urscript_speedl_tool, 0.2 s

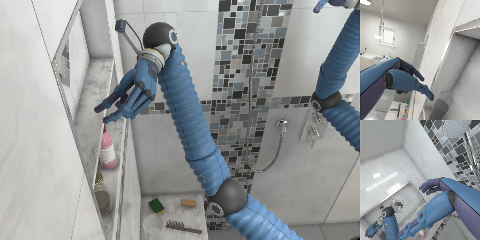R 326 360 907, -86 7 -51, -52 -18 84, 116, tips 15 -27 139, 23 111 142, 6 111 142, -11 112 137. L -164 467 543, -73 47 -50, -47 18 86, 24, tips 16 -11 144, 15 -65 142, 7 -36 80, -9 -31 70. Camera 2263, 0 67 74, 100 1 0

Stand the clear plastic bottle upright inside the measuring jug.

speedl(in_tool([-0.001, 0.001, -0.005, 0.00, 0.00, 0.00]), a=5) # right
rq_move(0) # right
set_thumb([0.000, 0.000, 0.000]) # right
set_index([0.000, 0.000, 0.000]) # right
set_middle([0.000, 0.000, 0.000]) # right
set_ring([0.000, 0.000, 0.000]) # right
speedl(in_tool([0.045, -0.015, -0.016, 0.04, -0.01, -0.02]), a=5) # left
rq_move(208) # left
set_thumb([0.002, 0.001, 0.000]) # left
set_index([0.000, 0.007, -0.002]) # left
set_middle([-0.001, -0.003, -0.006]) # left
set_ring([0.000, 0.000, -0.005]) # left
